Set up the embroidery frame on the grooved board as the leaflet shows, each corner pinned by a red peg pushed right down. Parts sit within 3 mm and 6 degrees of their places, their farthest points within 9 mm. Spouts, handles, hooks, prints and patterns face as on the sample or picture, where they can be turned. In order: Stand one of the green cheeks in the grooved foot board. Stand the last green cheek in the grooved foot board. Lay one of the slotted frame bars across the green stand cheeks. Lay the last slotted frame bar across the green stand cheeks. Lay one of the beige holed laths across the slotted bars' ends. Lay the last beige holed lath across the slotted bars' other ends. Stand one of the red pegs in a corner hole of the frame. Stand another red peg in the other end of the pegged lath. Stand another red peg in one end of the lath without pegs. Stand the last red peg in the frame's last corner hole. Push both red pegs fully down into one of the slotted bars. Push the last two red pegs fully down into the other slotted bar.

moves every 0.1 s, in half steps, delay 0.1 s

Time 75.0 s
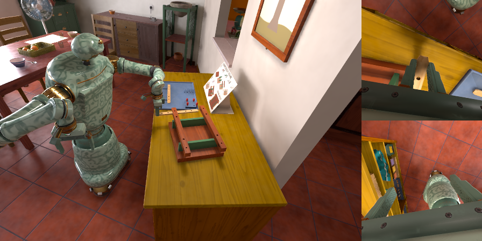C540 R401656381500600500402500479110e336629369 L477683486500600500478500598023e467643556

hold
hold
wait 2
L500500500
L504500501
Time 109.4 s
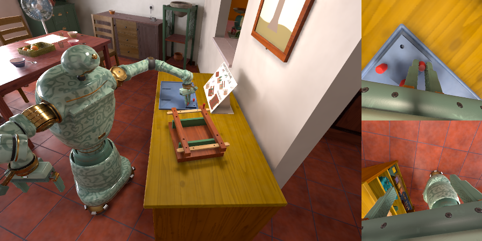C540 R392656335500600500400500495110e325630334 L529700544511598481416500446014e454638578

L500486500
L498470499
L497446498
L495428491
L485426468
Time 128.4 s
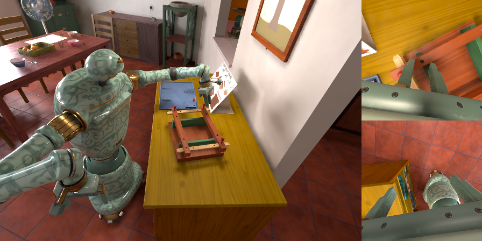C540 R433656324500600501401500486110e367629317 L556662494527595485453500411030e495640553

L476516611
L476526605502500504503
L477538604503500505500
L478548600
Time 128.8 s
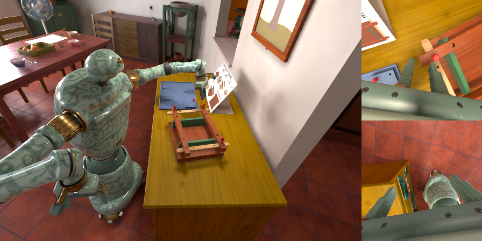C540 R433656324500600501401500486110e367629317 L551666517524596486453499412033e481638566

L478554600502500504500
L477552597502500504503
L477552597502500504500
L479552595502500504500
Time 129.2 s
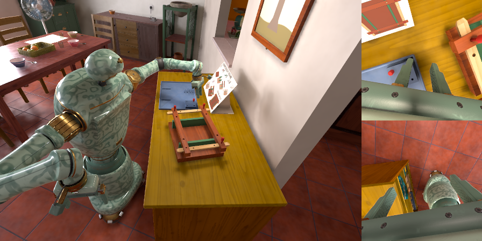C540 R433656324500600501401500486110e367629317 L547677537522597488453499412036e468632575

L479548591502500504500
L481542582
L486532560502500501500
L490520538
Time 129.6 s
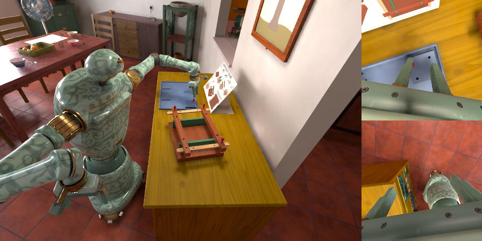C540 R433656324500600501401500486110e367629317 L543688557519597489453499412036e461628577

L495508516
hold
hold
hold
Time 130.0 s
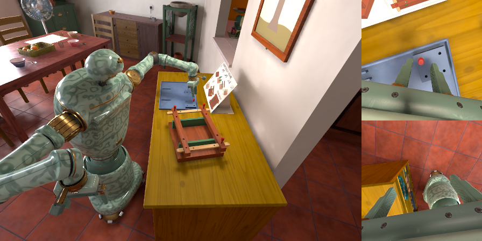C540 R433656324500600500401500486110e367629317 L542689559519597489453499412036e460627577

L500510500502500501500
L499524502
L497538500502498501500
L497542500
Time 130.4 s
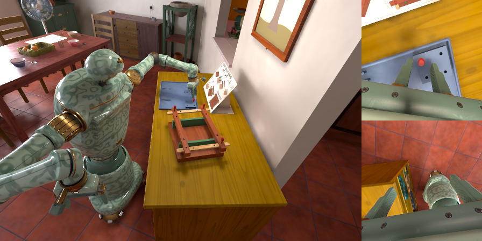C540 R433656324500600500401500486110e367629317 L542694559519598490454500411036e461628577

L498538499
L500528500
L499516502
hold
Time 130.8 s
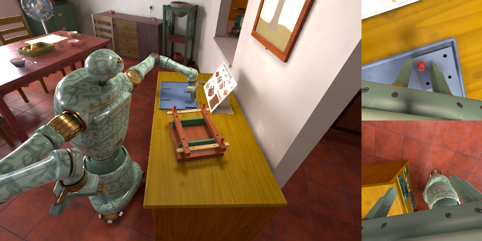C540 R433656324500600500401500486110e367629317 L542700559518598490454500411036e462629577

hold
L500498500500500500464
hold
hold
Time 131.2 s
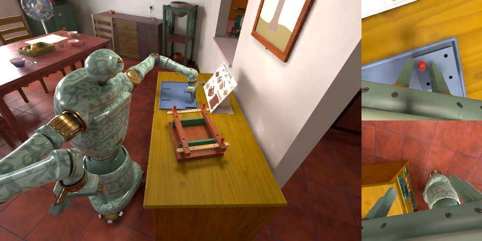C540 R433656324500600500401500486110e367629317 L542700559518598490454500411014e462629577

hold
hold
hold
L500486500
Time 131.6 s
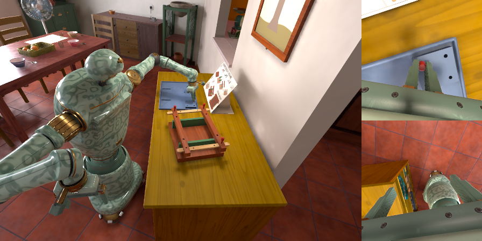C540 R433656324500600500401500486110e367629317 L542700559518598490454500411013e462629577

L500472500
L500448497
L497434490
L493430467
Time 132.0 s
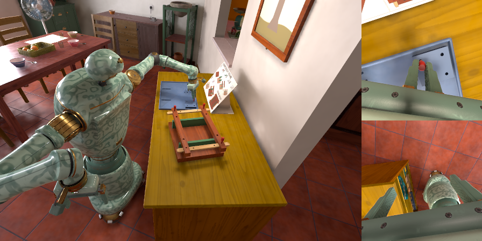C540 R433656324500600500401500486110e367629317 L542691558519598490454500411014e461627577

L491440440
L490452416
L488460402
L486464398
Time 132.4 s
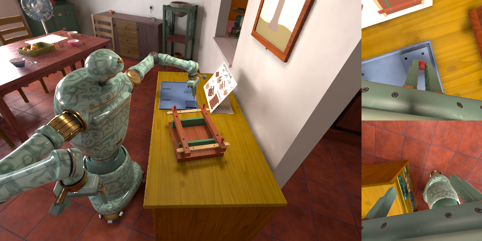C540 R433656324500600500401500486110e367629317 L540680542519598491454500411014e463628576

L485466396
L485466396
L486466398
L488468399e565536462
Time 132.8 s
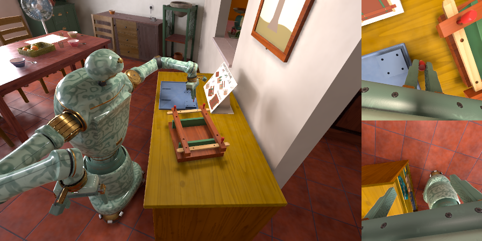C540 R433656324500600500401500486110e367629317 L537673521518598490454500411014e473635572

L488468396
L487472393
L484480394
L484486394
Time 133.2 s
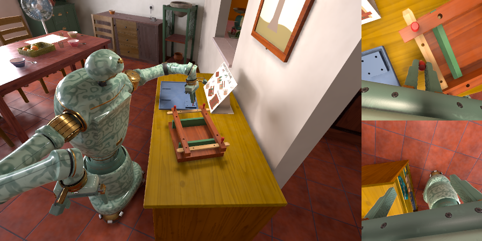C540 R433656324500600500401500486110e367629317 L534667499518598490454500411014e487640561

L484488394
L484488394
L484486391
L486486392
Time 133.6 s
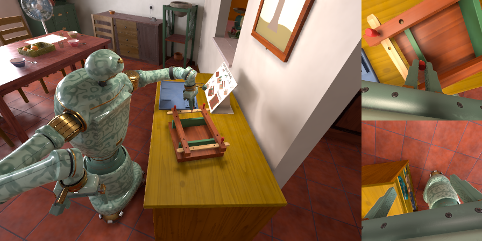C540 R433656324500600500401500486110e367629317 L530665476518598491454500411014e501639545

L484488394
L484488394e539490408
L484488394
L484486394
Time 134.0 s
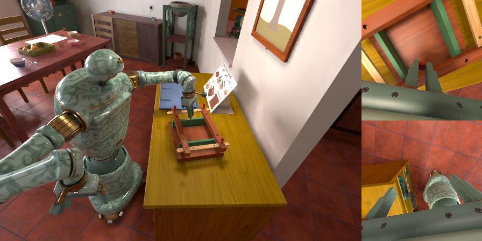C540 R433656324500600500401500486110e367629317 L527662450518598491454500411014e509636525

L486488392
L486486392e514488399
L486486392
L486488395
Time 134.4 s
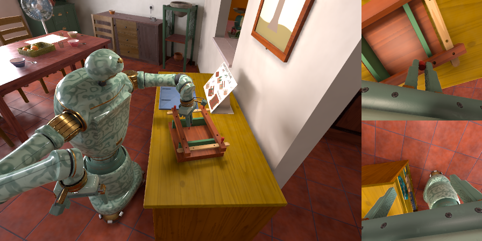C540 R433657324500600500401500486110e367629317 L524660430517598491454500411014e512632503

L487494400
L489512420e491514424
L493530444
L497538472
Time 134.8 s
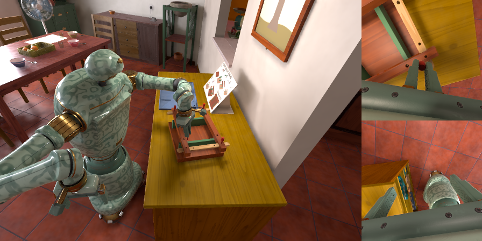C540 R433657324500600500401500486110e367629317 L521662413517598491454500411014e510633487

L499532492
L500518500
hold
hold
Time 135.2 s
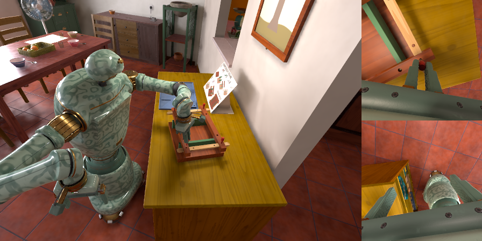C540 R433656324500600500401500486110e367629317 L521666412518598490454500411014e510636486

L499498502
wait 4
L499498502
hold
hold
L499500502
L499504502
L499510502
L499514502498502499500
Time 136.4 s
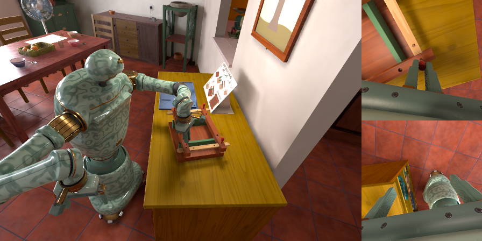C540 R433656324500600501401500486110e367629317 L521667412518598490454500411014e510637486

L498516499
L498514499
L497512500
L499510502
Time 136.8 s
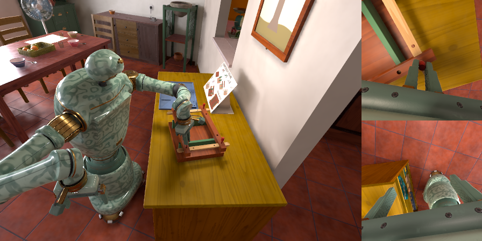C540 R433656324500600501401500486110e367629317 L521670412518598490453499412014e510639487

L499508502
L500508500
L500508500
L500510500
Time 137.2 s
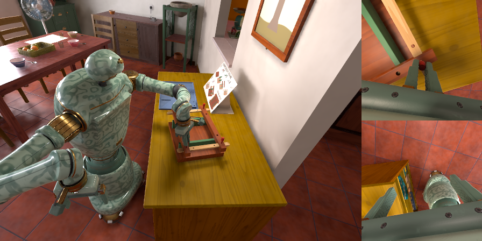C540 R433656324500600500401500486110e367629317 L521672412518598490453499412014e510641487

hold
hold
hold
L499502502
L499500502502500501516
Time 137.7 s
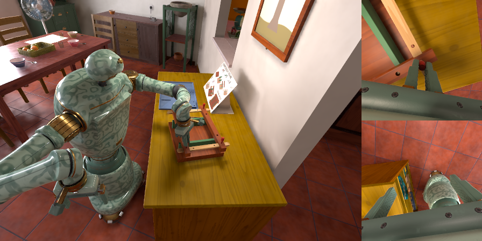C540 R433656324500600500401500486110e367629317 L521672412518598489453499412014e510641487

L500498500
L500500500500500500500
hold
hold
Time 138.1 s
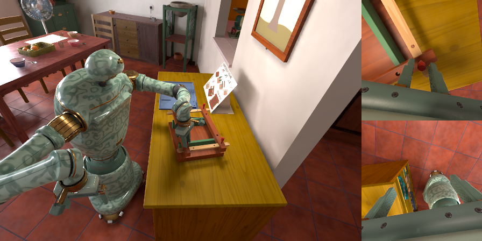C540 R433656324500600500401500486110e367629317 L521672412518598490453499412030e510641487

hold
L499490502
L499480502e500492497
L500466500
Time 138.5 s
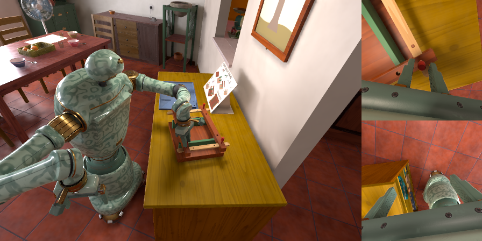C540 R433656324500600500401500486110e367629317 L521670412518598490453499412030e510640487

L500456500
L500460500
L499472502
hold
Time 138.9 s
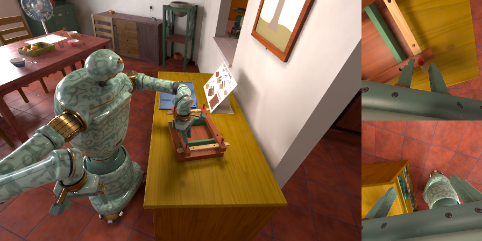C540 R433656324500600500401500486110e367629317 L521663412518598490453499412030e510634486

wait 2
L500498500
B500500501
B500501508
B499502520
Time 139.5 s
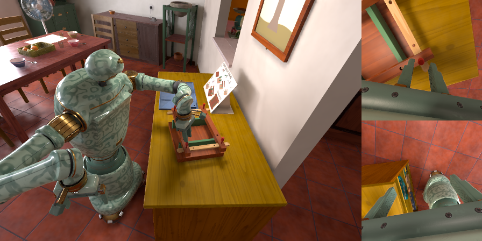C540 R434657324500600501401500486110e368629317 L521662412518598490453499412030e510633487

B498503535
B498504549
B498505561
B497506569
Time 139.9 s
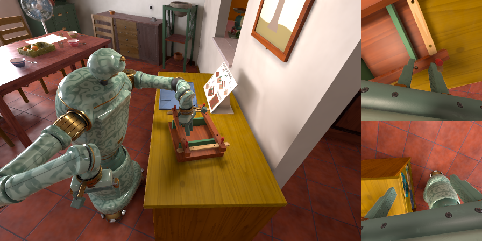C540 R449656332500600501403500474110e387629318 L526662430519598492464500407030e505633505

L499500502 B497506574
B497506575
B497506574
B497506569
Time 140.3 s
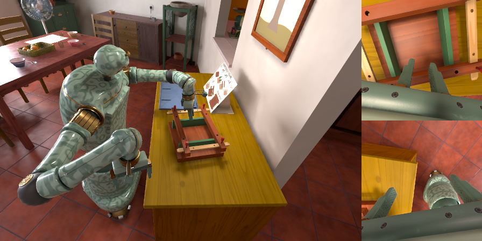C540 R474657352500600501411500454110e417629325 L528662464520598496484499401030e492633533

B497505561
B498504550
B499503536
B499502521
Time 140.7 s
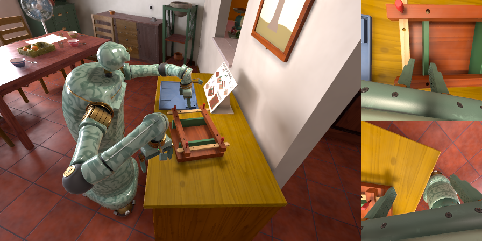C540 R490656371500600500420500440110e437629333 L525662490521598499501499400030e479633551

hold
hold
hold
hold
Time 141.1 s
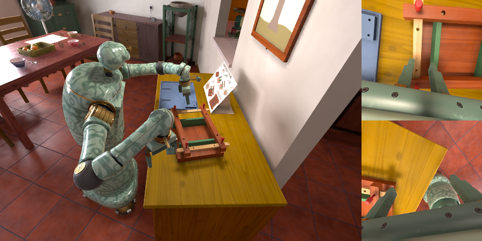C540 R492656373500600500421500438110e438629334 L524662493521598500503499400030e478633552

hold
hold
R505500509500500500493 L488498499500500503496
R516502525500502500471 L476498499499500507485
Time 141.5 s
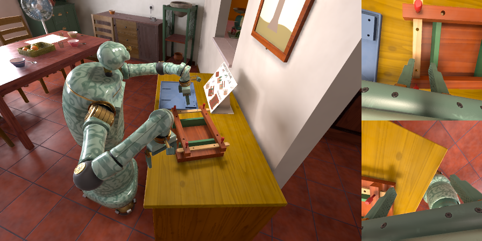C540 R493657374500600500421500438103e439628334 L524662493520598500503500400026e478633552

R531506548500504500500 L454498497500500513500
R545510566500504500474 L435496495499500517492
R555512579500504500500 L427496493498498522500
R562512587501506498474 L427496493498498522495e494478511
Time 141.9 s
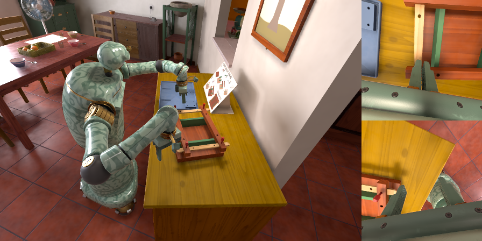C540 R500658384499600500420499440055e450620339 L514662492511599500504500400004e477628555

R565512592501506498500e588474554 L444496494499500517500
R564512591501506498480 L464496497500500513500
R560512585501506498500 L483498499
R553510575501506498492 L493498499
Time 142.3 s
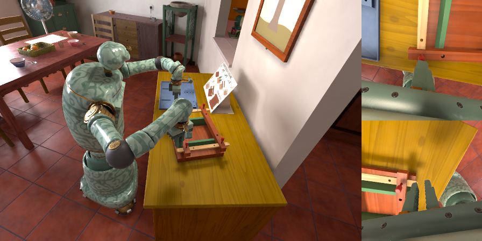C540 R514661402499600500417499444007e467615351 L504662491500600500504500400000e476626556

R539508557
R524504537501502498500
R510500516
hold
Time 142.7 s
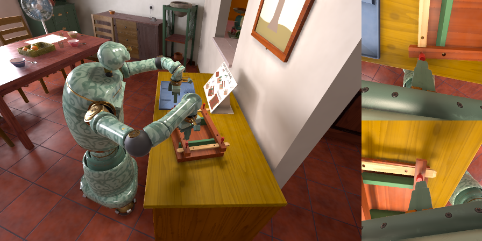C540 R521662412499600500416499446000e475614358 L504662491500600500504500400000e476626556

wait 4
R497498500
hold
hold
hold
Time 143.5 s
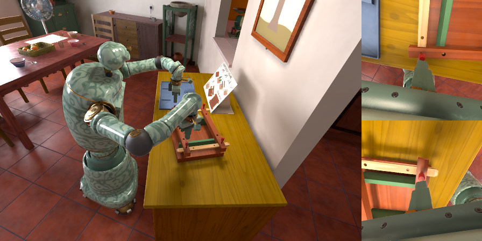C540 R521662413500600500416500446000e475615358 L504662491500600500504500400000e476626556

R498512499 L498512499
R500524497502502501500 L497524500
R500530497 L499530502
R500528497 L499526502
R500522497 L498520499
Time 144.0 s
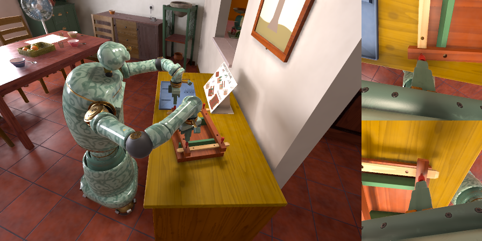C540 R521667412499600501415500447000e475617357 L504666492500600500504500400000e476630557

R500516497 L498516499
R501514498 L500514500
R500516500502502501500 L502516501499500502500
R503522500500502503500 L503522500
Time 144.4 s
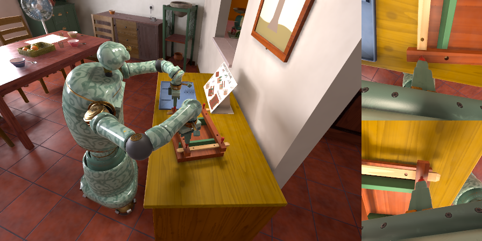C540 R521670412500600501415500447000e475619357 L504669492500600500504500400000e476632557

R501522498 L503522500
R500522500 L500522500
R500522500 L500522500e500524497
R500522500 L501522498
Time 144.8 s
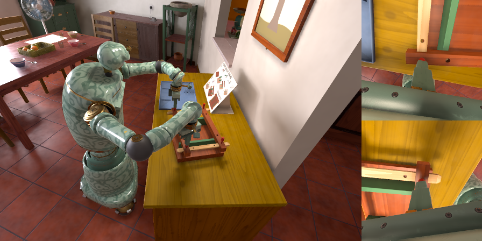C540 R521673412499600501415500447000e475620357 L504672492499600499504499400000e476634557

R500522500 L501522498
R501522498 L500522500
R501522498 L500524500
R503528500 L504528498500500503500
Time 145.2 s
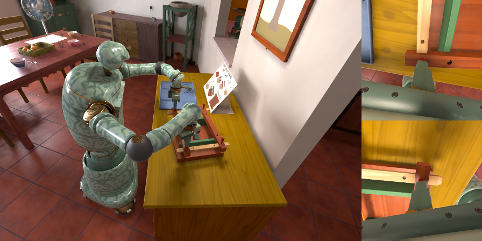C540 R521675412499600501415500447000e475621357 L504674492500600499504499400000e476636557

R504534498 L504534498
R504536498499500504500
hold
hold
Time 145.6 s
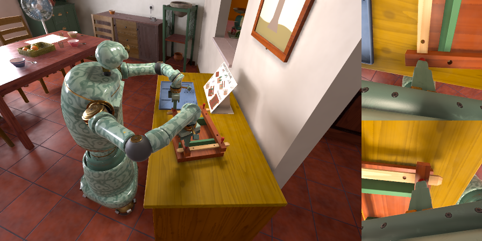C540 R521675412500600501415500447000e475621357 L504674492500600499504499400000e476636557

R504522498 L504522498
R503508500 L504506498
R504480501500504500500 L510476500500500500500
R512452504502514497500 L522450505499500494500e500468500
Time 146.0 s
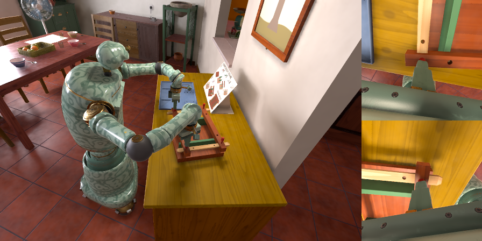C540 R522675412498600500415499448000e475620357 L504674492498600500504500400000e476634557

R531442509507538495500 L550444511499500489500e502476491
R553458516509560495500 L581460520500500487500e505494481
R571482520511570496500 L605482524501500486500e509510472
R578492521512574497500 L615490525501500483500e513518464
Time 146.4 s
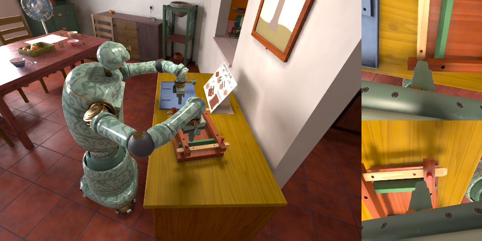C540 R530665414502600505403503477000e479618362 L517664494506600499504499400000e478632553

R578494521512578497500 L615490525502500481500e512520456
R578492521512578497500 L613488525502500481500
R576492519511576496500 L605492524501500483500
R578494518511576496500 L594494523501500486500
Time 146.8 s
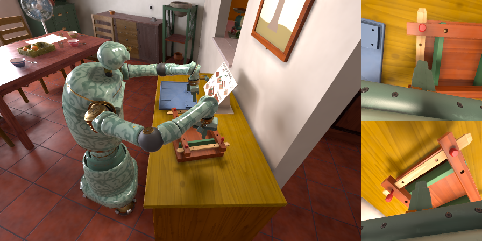C540 R548664418509599511408504538000e485620371 L543662500518598500504499400000e480634542

R579494519511576496500 L570496517501500488500
R576494519511576496500 L544496512502500491500
R570492517509572495500 L521496506501500493500
R564492515509564495500
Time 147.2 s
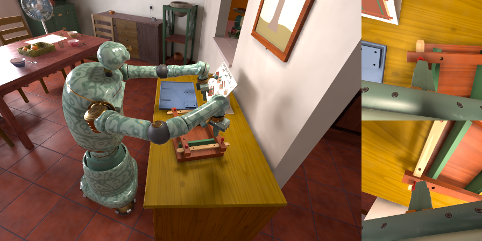C540 R563663422516598512436501577000e492621383 L554662502522597500504499400000e481632535

R548496510508548496500
R531498506504530498500 L500500500
R513498503501514498500
hold
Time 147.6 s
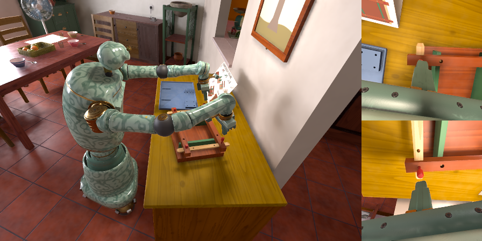C540 R572662424521597510462498592000e494621391 L554662502524597500504499400000e481632536

hold
hold
R500512500498500499500 L500512500
R500526500497500498500 L500524500
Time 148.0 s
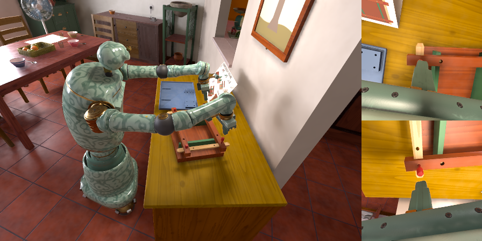C540 R572662424522597510463499593000e494621391 L554662502524597500504499400000e481633536

R498532499 L500530500
R498528499500500497500 L500526500
R498520499 L498522499
R500516500500500500500 L500516500
